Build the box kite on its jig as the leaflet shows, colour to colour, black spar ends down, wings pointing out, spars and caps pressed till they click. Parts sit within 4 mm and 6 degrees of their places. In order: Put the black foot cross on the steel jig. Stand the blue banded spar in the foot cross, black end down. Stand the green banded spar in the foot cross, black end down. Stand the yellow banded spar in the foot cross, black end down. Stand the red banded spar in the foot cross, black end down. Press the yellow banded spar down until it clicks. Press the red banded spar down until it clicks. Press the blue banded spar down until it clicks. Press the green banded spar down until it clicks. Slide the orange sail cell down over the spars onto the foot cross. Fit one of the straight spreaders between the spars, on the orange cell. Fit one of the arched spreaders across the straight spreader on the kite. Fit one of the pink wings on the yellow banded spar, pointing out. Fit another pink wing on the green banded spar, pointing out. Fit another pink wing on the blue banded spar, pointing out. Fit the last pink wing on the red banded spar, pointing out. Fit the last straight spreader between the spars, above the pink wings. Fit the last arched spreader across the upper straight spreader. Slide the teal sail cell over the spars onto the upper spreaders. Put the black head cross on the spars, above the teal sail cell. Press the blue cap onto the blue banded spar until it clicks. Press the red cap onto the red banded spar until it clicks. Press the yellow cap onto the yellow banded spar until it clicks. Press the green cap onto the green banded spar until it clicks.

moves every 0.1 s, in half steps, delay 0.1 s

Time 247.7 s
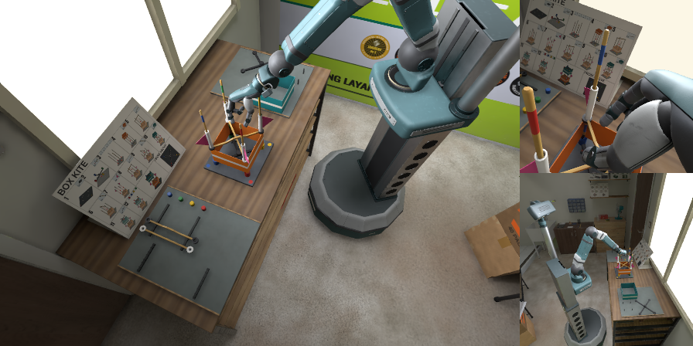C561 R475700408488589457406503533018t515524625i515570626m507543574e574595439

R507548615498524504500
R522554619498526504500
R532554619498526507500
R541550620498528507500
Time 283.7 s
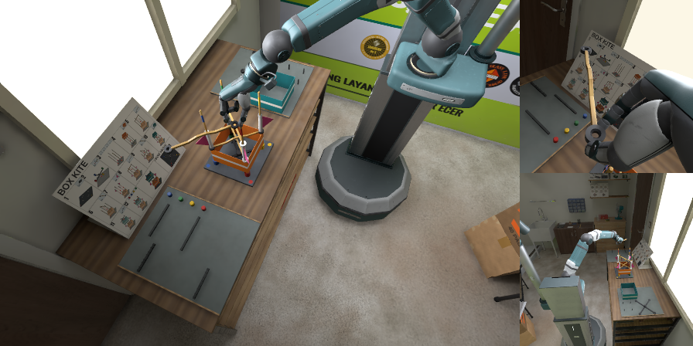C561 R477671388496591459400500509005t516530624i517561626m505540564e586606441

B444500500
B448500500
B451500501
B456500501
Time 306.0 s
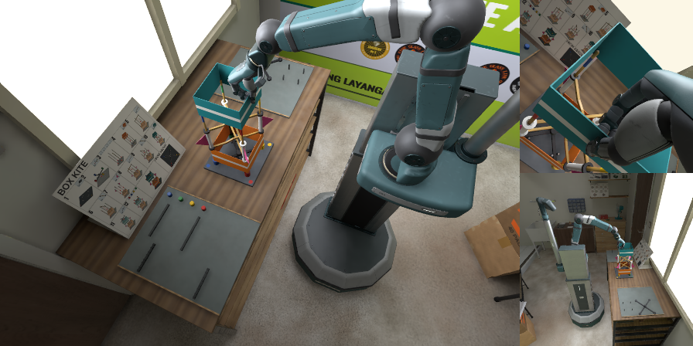C561 R485674408517598494409519538000t515532626i520542613m505543612e579585370

R500560500
R502558501
R502552501
R500540500
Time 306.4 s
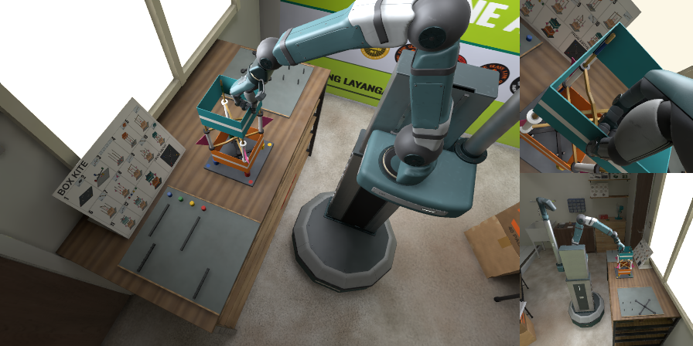C561 R485686408518598494409519538000t515532626i520542613m505543612e574586372

R501530498
R500524500
R500520500
R500514500
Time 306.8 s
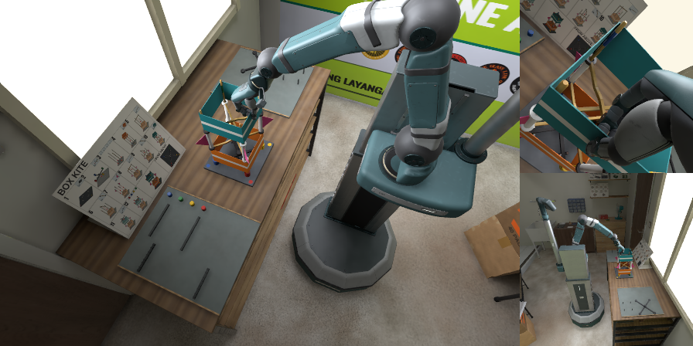C561 R484692408517598494409519538000t515532626i520542613m505543612e571588373

hold
hold
hold
Rt500483500i500504505m500507507
Rt504477500i500505505m500509508
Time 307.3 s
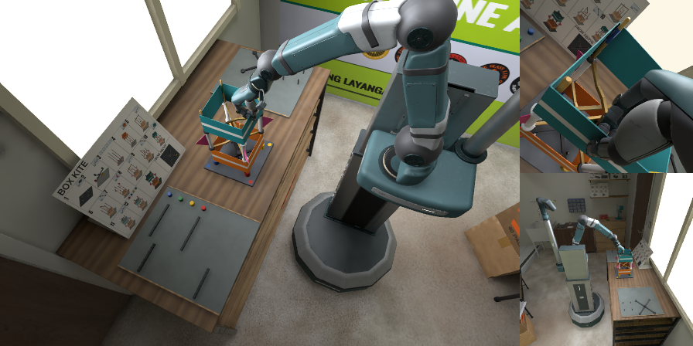C561 R484694408517598494409519538000t515532626i520542614m505543612e570588374

Rt507471500i500506505m500511508
Rt503474498i500507505m500504504
Rt498487498i500503503m500498500
Rt495498499i500500502
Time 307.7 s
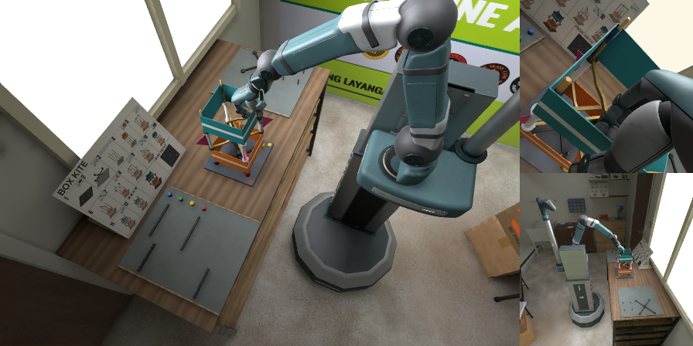C561 R484693408517598494409518538030t520506626i520548619m505553621e570588374

Rt496505500m500497499
hold
hold
Rt500502500
hold
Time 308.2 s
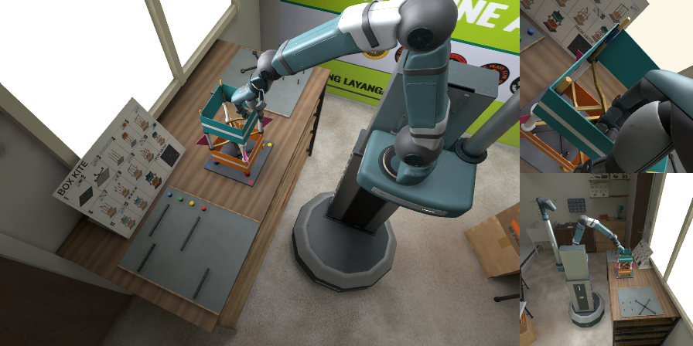C561 R484693408517598494409518538027t515506625i520548621m505549620e570588374

hold
R500476500
R500452500
R502440501
R499442504
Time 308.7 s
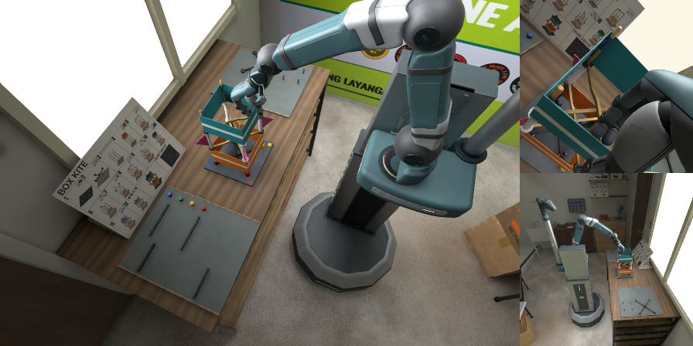C561 R484687408517598494409518538027t515506625i520548621m505549620e573587373

R490460520502500501500
R477476541506500502500
R466484563507500504500
R460484574509500505500
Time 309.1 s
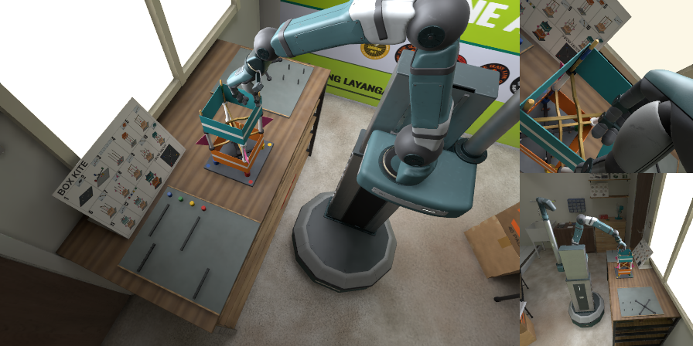C561 R481679413516599496409516538027t515506625i520548621m505549620e574586373

R467486565508498502500
R477490547506498502500
R488496526
R497498510
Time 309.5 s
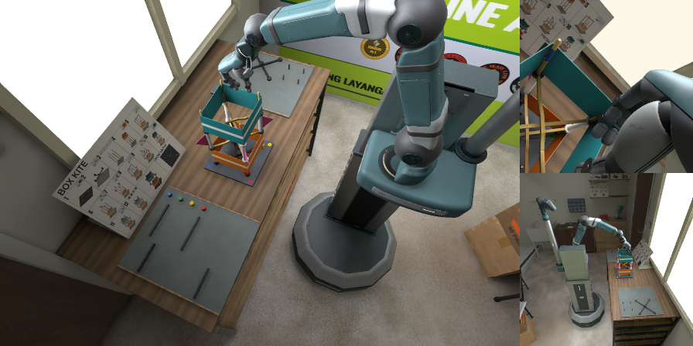C561 R475677425515599500409513538027t515506625i520548621m505549620e568589378

hold
hold
hold
B494500500
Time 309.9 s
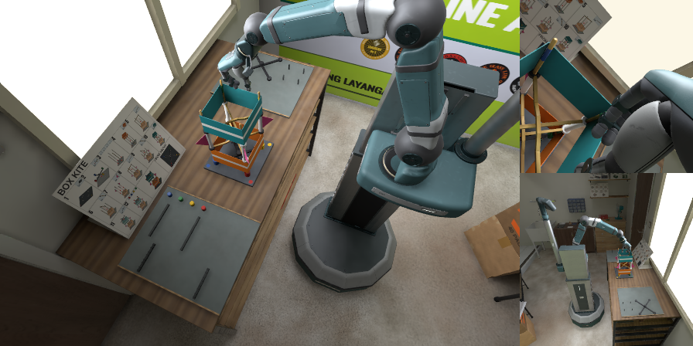C561 R475677426514599501409513538027t515506625i520548621m505549620e568590378

B483500500
B470500500
B459500500
B450500500
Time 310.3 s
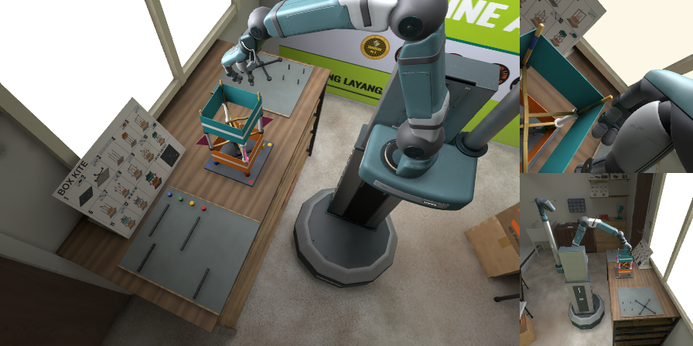C561 R477677432514599501409513538027t515506625i520548621m505549620e570590384

B443500500
B437500500
B433500500
B432500500
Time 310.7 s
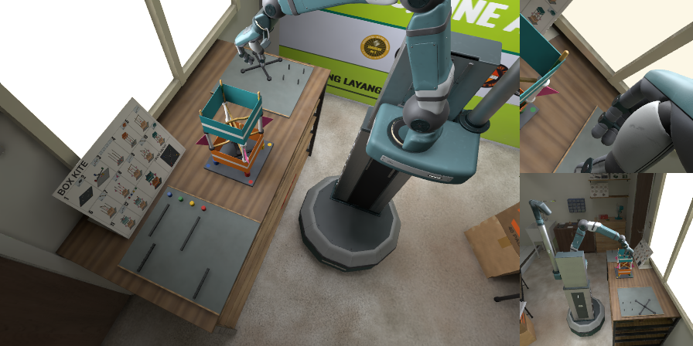C561 R488677456514599501409513538027t515506625i520548621m505549620e579590405

B434500500
B438500500
B444500500
B452500500
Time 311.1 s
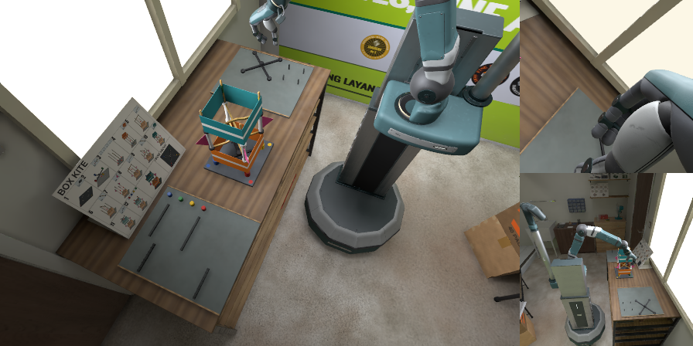C561 R497677479514599501409513538027t515506625i520548621m505549620e590590431

B462500500
B474500500
B487500500
hold
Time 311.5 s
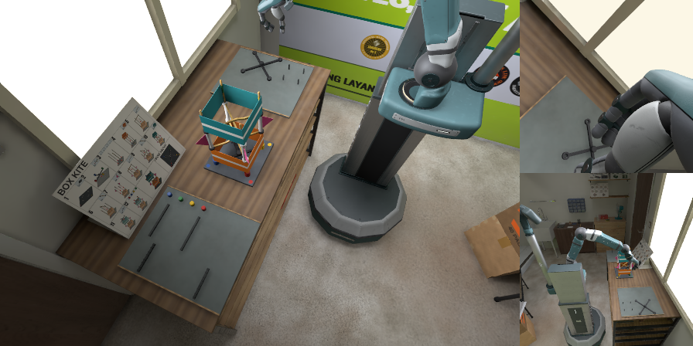C561 R503677494514599501409513538027t515506625i520548621m505549620e596590446

hold
hold
hold
R497522516502500501500t500516500i497517504m500491485
